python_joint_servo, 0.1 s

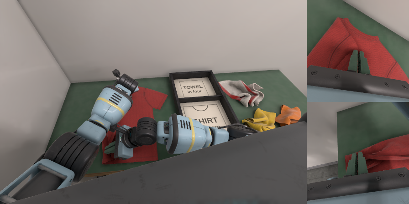R joints 50 20 -71 104 48 -47 -10, 363 104 840, 13 75 -65, 98 -18 -1, 4. L joints 65 -16 -37 39 -8 -63 51, 662 -4 827, 57 9 -82, 16 -99 0, 4. Torso joints 484. Base. Head -15 52. Camera 129 -19 1399, 59 -16 -79, -26 -97 0
right.servo_j([0.872, 0.348, -1.238, 1.814, 0.833, -0.829, -0.183])
right.gripper.move(0.004)
left.servo_j([1.132, -0.272, -0.646, 0.678, -0.142, -1.102, 0.893])
left.gripper.move(0.004)
torso.move(0.484)
base.move(0.000, 0.000, 0.000)
head.move(-0.263, 0.909)

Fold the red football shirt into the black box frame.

right.servo_j([0.887, 0.304, -1.237, 1.787, 0.824, -0.845, -0.170])
left.servo_j([1.128, -0.264, -0.644, 0.691, -0.139, -1.107, 0.885])
left.gripper.move(0.005)
